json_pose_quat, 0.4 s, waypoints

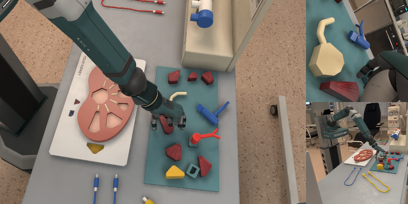R 732 53 883, 16 -29 -94, 88 47 0, 50, tips 15 3 124, 15 91 125, 6 43 74. Camera 779 -253 1664, -15 42 -90, 90 44 5
{"arm": {"position": [0.732, 0.053, 0.883], "rotation": [0.143, 0.507, 0.846, -0.084], "gripper": 0.050, "thumb": [0.015, 0.003, 0.124], "index": [0.015, 0.091, 0.125], "middle": [0.006, 0.043, 0.074]}}

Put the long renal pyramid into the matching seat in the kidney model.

{"arm": {"gripper": 0.038, "thumb": [0.015, 0.010, 0.124], "index": [0.015, 0.081, 0.125]}}
